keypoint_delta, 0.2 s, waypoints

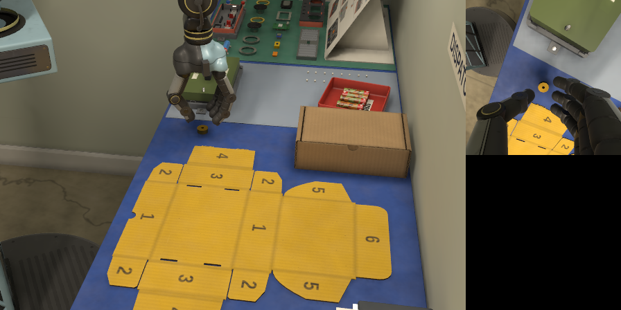R -73 731 1243, 1 100 0, 96 -1 26, 32, tips 0 -29 175, 30 27 178, 0 27 179, -30 26 178. Base. Camera 1610, 0 57 82, 100 0 0

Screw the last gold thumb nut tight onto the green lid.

R500511500t500500500i500500500m500500500r500500500 B500500500
